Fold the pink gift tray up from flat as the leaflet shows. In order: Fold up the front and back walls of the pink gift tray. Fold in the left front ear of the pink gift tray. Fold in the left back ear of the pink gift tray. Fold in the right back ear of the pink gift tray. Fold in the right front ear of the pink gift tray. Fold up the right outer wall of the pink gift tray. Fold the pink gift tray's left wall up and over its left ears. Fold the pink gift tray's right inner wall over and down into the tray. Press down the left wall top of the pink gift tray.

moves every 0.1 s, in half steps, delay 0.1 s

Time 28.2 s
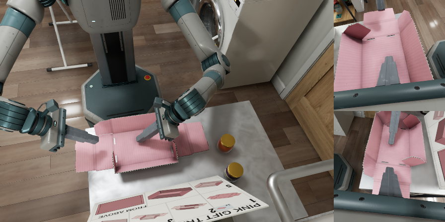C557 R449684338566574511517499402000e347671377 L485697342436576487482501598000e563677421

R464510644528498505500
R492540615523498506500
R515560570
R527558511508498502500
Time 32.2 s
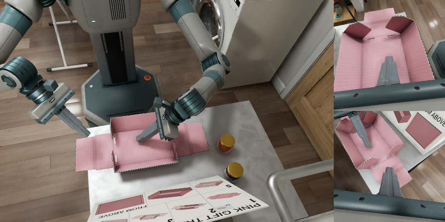C557 R443676336555578468448502415000e338667379 L485697343436576488482501598000e562677421

R443510488502550503500
R442510487502550503500
R442510487502550503500
R442512487502552503500
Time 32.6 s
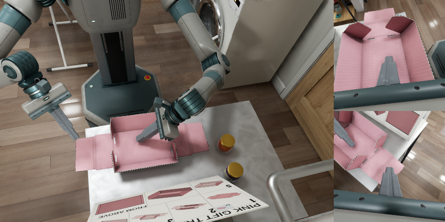C557 R434678334542579456426502433000e335667381 L485697343436576488482501598000e562677421

R443514488502552503500
R446518486502552503500
R451524483502550503500
R454530479501550504500e513500494
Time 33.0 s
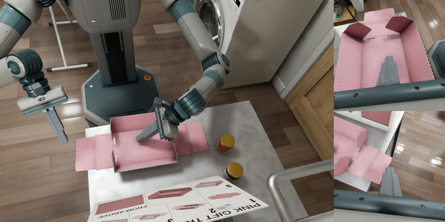C557 R425680331527580447410502457000e335668382 L485697343436576488482501598000e562677421

R458532478501548504500e505482489
R470522484501536504500e502478489
hold
hold
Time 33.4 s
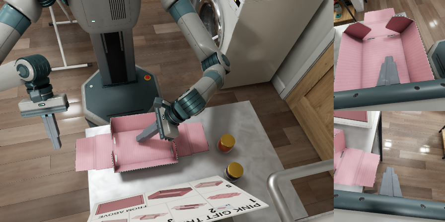C557 R419685328512581442402500479000e335667381 L485697343436576488482501598000e562677421

hold
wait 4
R502500499
hold
hold
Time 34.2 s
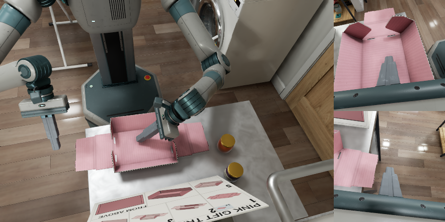C557 R418685328511581442402500481000e336666380 L485697343436576488482501598000e562677421

R500500500
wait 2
R502522503502502499540
R503544505501502497540
R505558507501502497535
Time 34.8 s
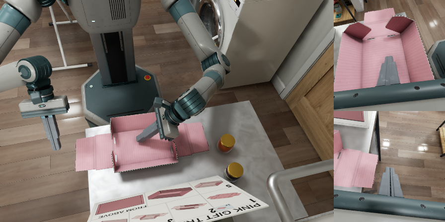C557 R419686328511581442402500482015e336666380 L485697343436576488482501598000e562677421

R506556505
R508548504500500500500
R509538503
R517524503
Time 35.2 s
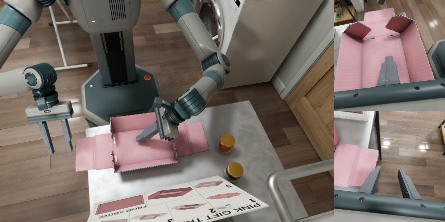C557 R419695328511581442402501482050e335671383 L485697343436576488482501598000e562677421

R522512504
R519498504499500498500
R512486504499500496500
R514474503501498487500
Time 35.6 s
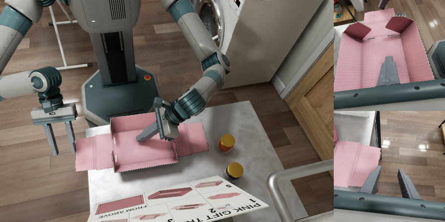C557 R421698329510581442401500483049e337673383 L485697343436576488482501598000e562677421

R518462505504498481500
R525450505505498475500
R533442506504498471500
R543442509504498468500
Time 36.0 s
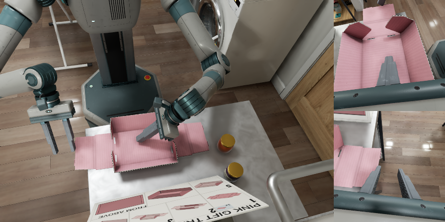C557 R422693329516581444402508483048e336672383 L485697343437576488482501598000e562677421

R548450510504498468500
R537480508506500469500
R523510506504500471500
R515536504505500475500
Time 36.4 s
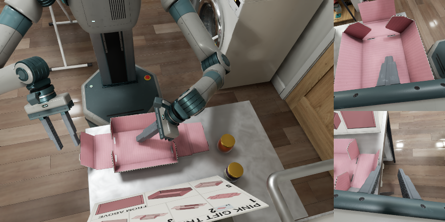C557 R429685330530579446405524483050e336672383 L485697343436576488482501598000e562677421

R518544505503498476500
R530530508504498478500
R544514511507498478500
R559500515509498474500e515524504
